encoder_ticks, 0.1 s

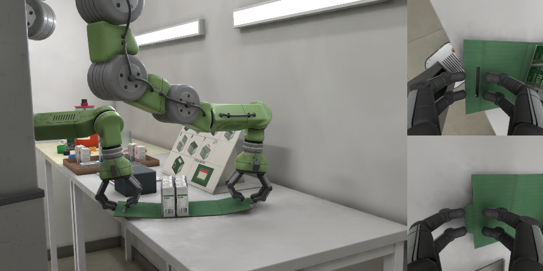R joints 2 4 52 31 148 113 0, 529 -193 17, -10 8 -99, -77 62 13, 26, tips 19 -23 130, 18 19 129, -18 19 129, -18 -23 131. L joints -45 -53 50 96 147 103 -26, 247 36 15, 10 -8 -99, 77 -62 13, 28, tips 18 20 132, 18 -23 133, -18 -23 132, -18 21 131. Torso joints 820. Base. Camera -484 -1061 387, 69 71 -13, 72 -70 -2
2069,2089,2640,2399,3728,3328,2049,26,19,-23,130,18,19,129,-18,19,129,-18,-23,131,1535,1440,2619,3141,3721,3222,1752,28,18,20,132,18,-23,133,-18,-23,132,-18,21,131,820,0,0,2048

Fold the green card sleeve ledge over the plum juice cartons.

2064,2060,2683,2410,3707,3372,2032,27,19,-22,129,18,21,130,-18,21,130,-18,-21,129,1538,1431,2648,3156,3703,3262,1729,12,18,20,131,18,-18,131,-18,-18,130,-18,20,130,820,0,0,2048
